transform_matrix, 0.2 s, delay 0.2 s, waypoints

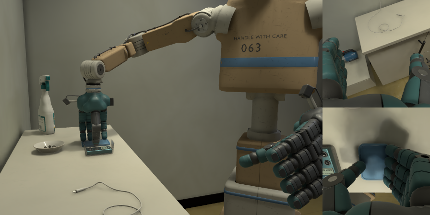R 291 -616 32, 0 0 -100, -71 -70 0, 45, tips 0 -40 181, 43 31 184, 14 31 184, -14 31 184, -43 31 184. L 583 51 106, 50 -76 -40, -86 -47 -19, 156, tips 0 97 180, 43 -94 184, 14 -93 184, -14 -93 184, -43 -94 184. Camera 1162 86 302, -90 -42 -14, -42 91 0
right matrix: 0.701 -0.713 0.003 0.291 -0.713 -0.701 -0.003 -0.616 0.004 0.000 -1.000 0.032; gripper: 0.045; thumb: 0.000 -0.040 0.181; index: 0.043 0.031 0.184; middle: 0.014 0.031 0.184; ring: -0.014 0.031 0.184; little: -0.043 0.031 0.184
left matrix: 0.044 -0.862 0.505 0.583 -0.445 -0.469 -0.762 0.051 0.894 -0.191 -0.404 0.106; gripper: 0.156; thumb: 0.000 0.097 0.180; index: 0.043 -0.094 0.184; middle: 0.014 -0.093 0.184; ring: -0.014 -0.093 0.184; little: -0.043 -0.094 0.184

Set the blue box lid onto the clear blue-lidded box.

right matrix: 0.705 -0.710 0.003 0.305 -0.710 -0.705 0.002 -0.599 0.000 -0.003 -1.000 0.072; gripper: 0.030; thumb: 0.000 -0.026 0.178; index: 0.043 0.026 0.183; middle: 0.014 0.026 0.183; ring: -0.014 0.026 0.183; little: -0.043 0.026 0.183
left matrix: 0.040 -0.863 0.504 0.582 -0.444 -0.467 -0.765 0.052 0.895 -0.193 -0.402 0.106; index: 0.043 -0.094 0.183; middle: 0.014 -0.094 0.183; ring: -0.014 -0.094 0.183; little: -0.043 -0.094 0.183
